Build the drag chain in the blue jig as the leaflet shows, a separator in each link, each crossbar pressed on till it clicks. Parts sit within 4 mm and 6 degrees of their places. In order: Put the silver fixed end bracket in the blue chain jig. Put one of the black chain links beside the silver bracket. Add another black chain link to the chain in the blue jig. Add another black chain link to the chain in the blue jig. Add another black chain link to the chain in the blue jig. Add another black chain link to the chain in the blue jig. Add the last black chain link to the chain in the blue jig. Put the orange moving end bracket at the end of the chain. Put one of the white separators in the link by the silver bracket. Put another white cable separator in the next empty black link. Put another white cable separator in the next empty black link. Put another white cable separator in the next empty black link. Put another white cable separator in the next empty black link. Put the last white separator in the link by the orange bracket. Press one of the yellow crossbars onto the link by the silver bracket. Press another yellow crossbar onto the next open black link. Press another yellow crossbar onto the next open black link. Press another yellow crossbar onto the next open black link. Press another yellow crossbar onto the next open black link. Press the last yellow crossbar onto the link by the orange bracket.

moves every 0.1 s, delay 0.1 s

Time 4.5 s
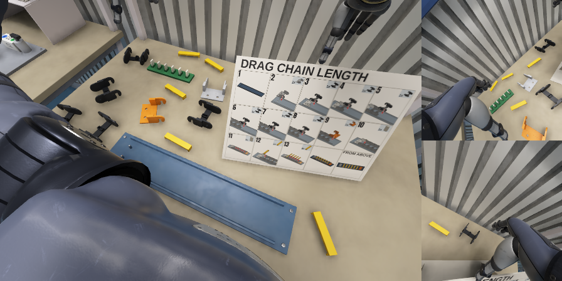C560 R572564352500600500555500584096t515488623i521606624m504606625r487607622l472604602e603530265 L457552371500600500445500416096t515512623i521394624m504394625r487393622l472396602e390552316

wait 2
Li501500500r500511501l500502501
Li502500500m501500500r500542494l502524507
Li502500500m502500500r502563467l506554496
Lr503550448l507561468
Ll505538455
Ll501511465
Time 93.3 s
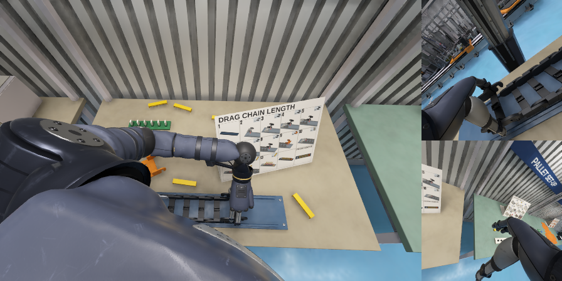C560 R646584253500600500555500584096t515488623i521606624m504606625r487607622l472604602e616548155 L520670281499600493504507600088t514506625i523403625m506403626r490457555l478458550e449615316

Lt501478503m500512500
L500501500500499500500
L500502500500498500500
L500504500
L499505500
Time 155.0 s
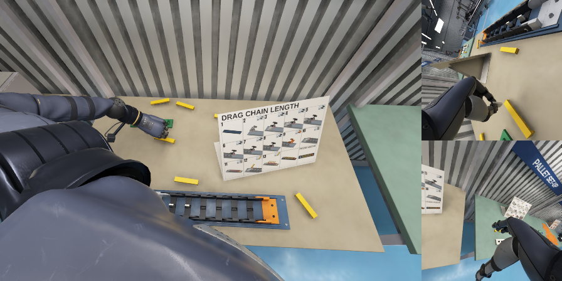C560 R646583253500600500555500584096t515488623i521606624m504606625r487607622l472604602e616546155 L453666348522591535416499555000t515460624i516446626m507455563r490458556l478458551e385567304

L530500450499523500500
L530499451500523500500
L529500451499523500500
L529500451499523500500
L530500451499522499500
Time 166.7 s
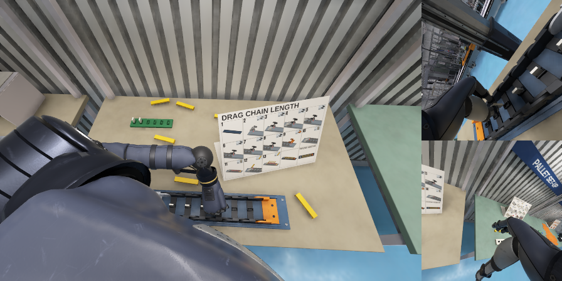C560 R646583253500600500555500584096t515488623i521606624m504606625r487607622l472604602e616546155 L508672281540592498506500600000t515464625i517449625m506455563r490457556l478459551e417612302

L499507500498496501500
L499506500498497501500t504483494i501507497l500499500
L500506500498498501500
L501507500
L500507500
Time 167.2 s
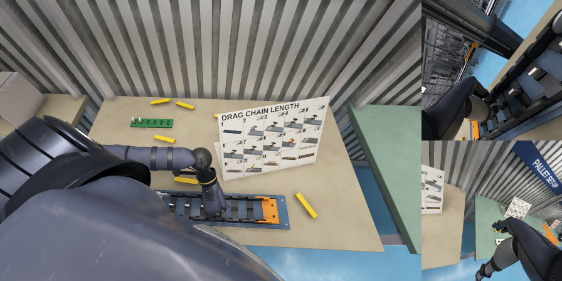C560 R646583253500600500555500584096t515488623i521606624m504606625r487607622l472604602e616546155 L508676281539592497501503600000t516464625i517449625m506455563r490457556l478458551e417613301

L500507500
L500505500
L499503500
L499502500
hold
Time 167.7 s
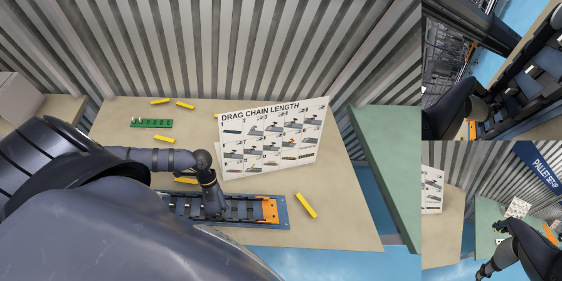C560 R646583253500600500555500584096t515488623i521606624m504606625r487607622l472604602e616546155 L508678281539592496501504600000t516464625i517449625m506455563r490457556l478458551e418614301

hold
Lt502491497i501503499
L500501500t499500500i500499500
Lt500501500i500498501
L500500500t500502500i499497501
L500498500t501503499i499496501
L500496500t500507499i498489500m500501503r500501502l500501501
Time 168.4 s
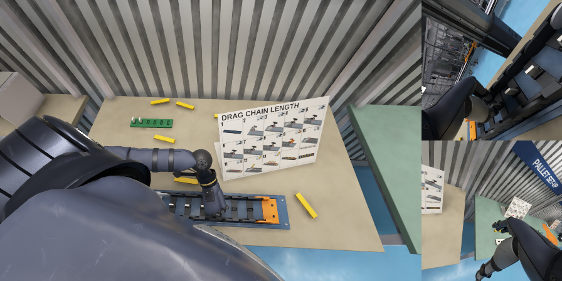C560 R646583253500600500555500584096t515488623i521606624m504606625r487607622l472604602e616546155 L508678281539592496501503600000t515466625i516447626m506455563r490457556l478458551e418614301

L499490500i499489500m500501506r500502506l501502505
L498485502t500502500i499492499m500500505r500501504l500501503
L490481511500496500500t500497500i500497499m500500503r500503504l501502505
L481480521500491499500m500500502r500501505l501501504
L470487531500486499500m500500502
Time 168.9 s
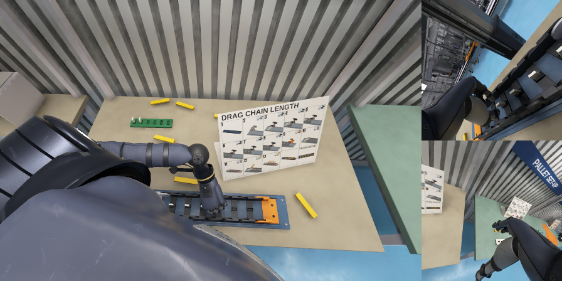C560 R646583253500600500555500584096t515488623i521606624m504606625r487607622l472604602e615546155 L505671284539592498496503600008t515470624i516438625m506456569r490460561l478460556e414611303

L462495540500482500500m500500502r500499503
L459499544501480500500m500500502r500500502l500500501
L459499544501480500500m500500502
L460499544501481500500m500500502
L460499544501481500500m500500502
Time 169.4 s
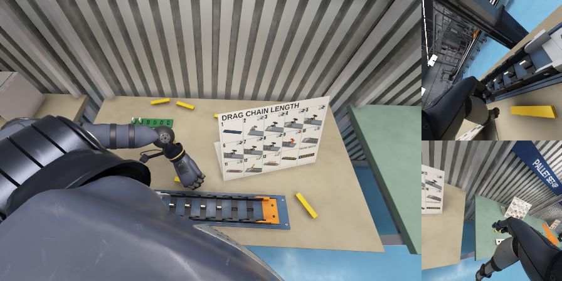C560 R646583253500600500555500584096t515488623i521606624m504606625r487607622l472604602e616546155 L484668306537592512463503593007t515469624i516437625m506456572r490460566l479461559e395590304

L460500544501481500500e483466499
L460500544501481500500
L460499544501480500500
L460499544501480500500
L460499544501481500500
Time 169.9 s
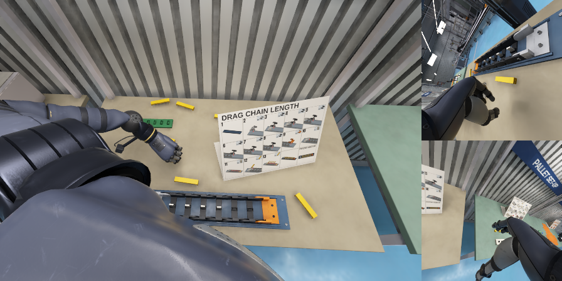C560 R646583253500600500555500584096t515488623i521606624m504606625r487607622l472604602e616546155 L460667334529592527429502571007t515469624i516437625m506456574r490460566l479461559e385570304

L460499544501481500500
L461499544500480500500e496498493
L461499544500480500500e498506492
L461499544501481501500e499512490
L461500544501481501500e501512494
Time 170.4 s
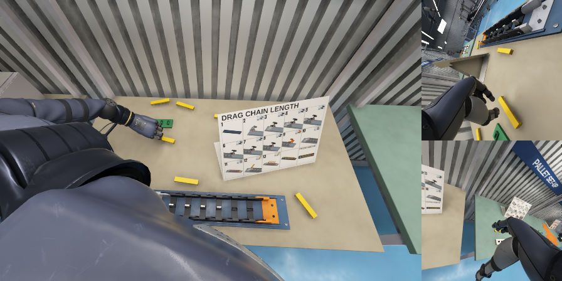C560 R646583253500600500555500584096t515488623i521606624m504606625r487607622l472604602e616546155 L440667356519592535410502544007t515469624i516437625m506456574r490460566l479461559e384570301

L461499545501480501500e504511502
L461499544501480501500e506511506
L464499541501482501500e507511507
L469501536500485501500e509512509
L479507524500490501500e510514508
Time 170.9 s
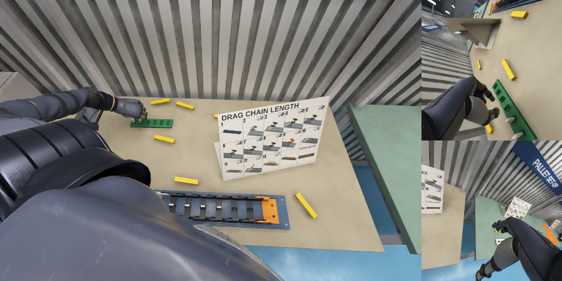C560 R646583253500600500555500584096t515488623i521606624m504606625r487607622l472604602e616546155 L418666380505591540400501510007t515469624i516437625m506456574r490460566l479461559e386576301

L490512512501494501500
L497510504
hold
hold
hold
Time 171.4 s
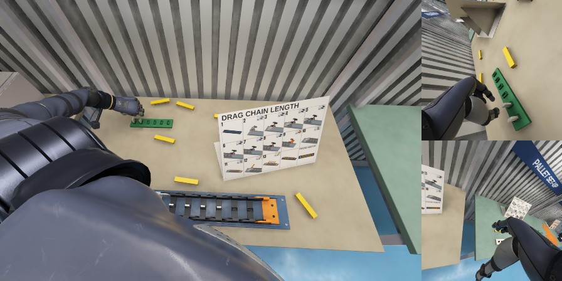C560 R646583253500600500555500584096t515488623i521606624m504606625r487607622l472604602e616546155 L414670385501591541400500502007t515469624i516437625m506456574r490460566l479461559e390582303

L499506500
L499512500
L500515499
L500515500500501500500
L500514500
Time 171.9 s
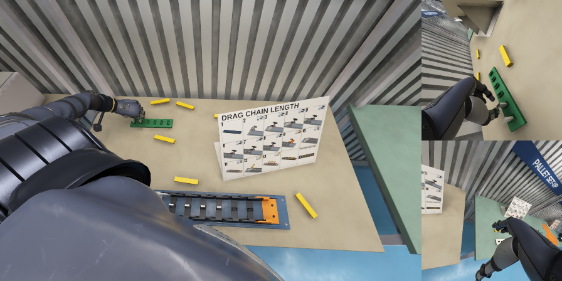C560 R646583253500600500555500584096t515488623i521606624m504606625r487607622l472604602e616546155 L414676384501591541400500503007t515469624i516437625m506456574r490460566l479461559e393587304

L500511500
L500506500
hold
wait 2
Lt500495500i500504500
hold
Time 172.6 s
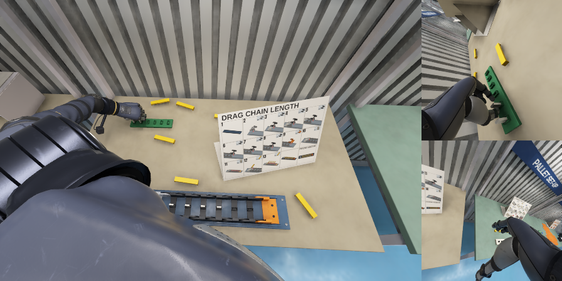C560 R646583253500600500555500584096t515488623i521606624m504606625r487607622l472604602e616546155 L414679384501591541400500503007t515469624i516437625m506456574r490460566l479461559e395590304

Li500504500
Lt500496500i501504500
Lt500496500i501504500
Lt500496500i501504500
Lt500501500i500504500
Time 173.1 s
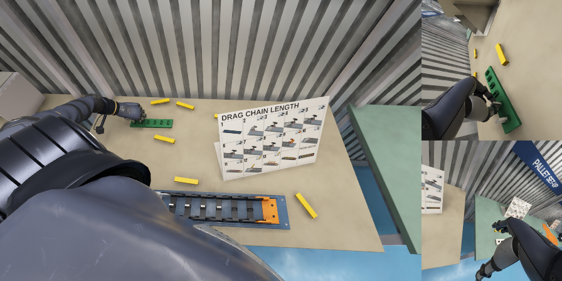C560 R646583253500600500555500584096t515488623i521606624m504606625r487607622l472604602e616546155 L414679384501591541400500503000t515462625i517444626m506456574r490460566l479461559e395590304

Lt500498499i500502499
Lt501492497i501506497m500500499r500500499l500500499
Lt501486495i501509496m500500497r500500497l501500497
L500499500t501486495i502511496
L500498500t501488496m500500497r500500497
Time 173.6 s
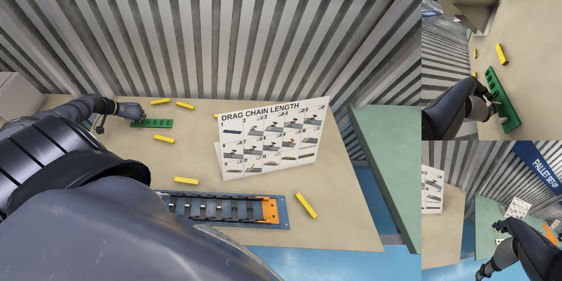C560 R646583253500600500555500584096t515488623i521606624m504606625r487607622l472604602e616546155 L414679384501591541400500503000t515461624i516445625m506456572r490460564l479461557e395590304

L501493500m500500497r500500497l500500498
L501487500m500500497l500500498
L504479495500502500500m500500497r500500497l500499498
L511470488500506500500e480467495
L523472476500510500500m500500497r500499497l500499498e479462494
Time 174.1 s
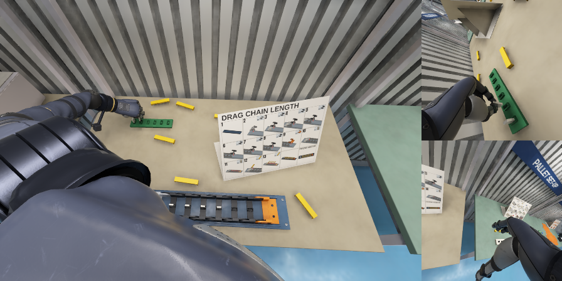C560 R646583253500600500555500584096t515488623i521606624m504606625r487607622l472604602e616546155 L415672383502591541400500505000t515460624i517445625m506456568r490460560l479460554e391585303

L536484465500515500500e485472494
L543495459500518500500m500500497l500499498e491483494
L543499459500519499500r500499498e495488497
L543500458499519499500e498491501
L543500459499519500500t502489496m500499499r499499499l500499499e500493504
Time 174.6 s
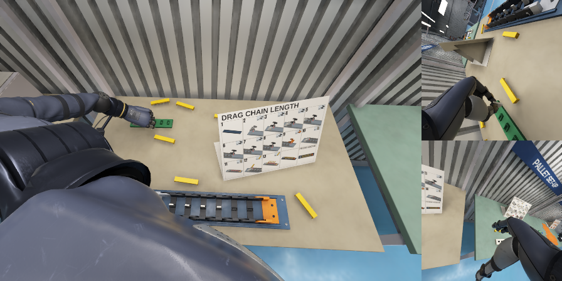C560 R646583253500600500555500584096t515488623i521606624m504606625r487607622l472604602e616546155 L436665363514591539406500535000t515460624i517445625m507456564r490459557l478459552e384571301

L542500458500519500500e501495505
L543500458500519499500e503497508
L543499458499519499500r500498499
L543499459499518500500
L543500459500518500500
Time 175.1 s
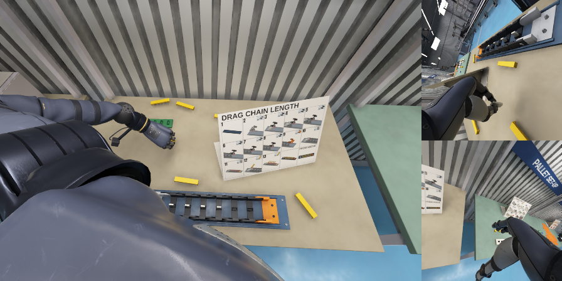C560 R646583253500600500555500584096t515488623i521606624m504606625r487607622l472604602e616546155 L463665338527591530427500568000t515460624i517445625m507455563r490457556l478458551e386570305

L543500459500519499500
L543500459499519499500
L543500459499519500500
L544499459500518500500
L544499459500518500500
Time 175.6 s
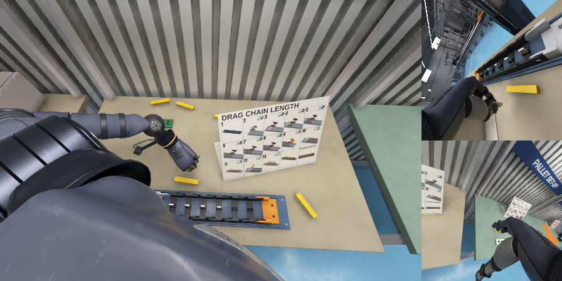C560 R646583253500600500555500584096t515488623i521606624m504606625r487607622l472604602e616546155 L484666317536591520452500588000t515460624i517445625m507455563r490457555l478458551e392584305

L544500459500519500500
L544500459499519500500
L544500459499518500500
L544499459500518500500
L541501461500518500500
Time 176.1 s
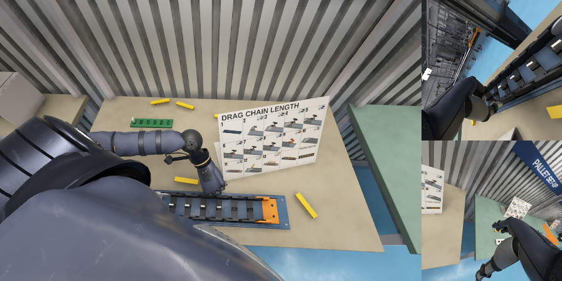C560 R646583253500600500555500584096t515488623i521606624m504606625r487607622l472604602e616546155 L509666294540591506485500599000t515460624i517445625m507455563r490457555l478458551e410606306

L537504465500516500500
L528509474500512500500
L514516487
L503515497499502500500
hold
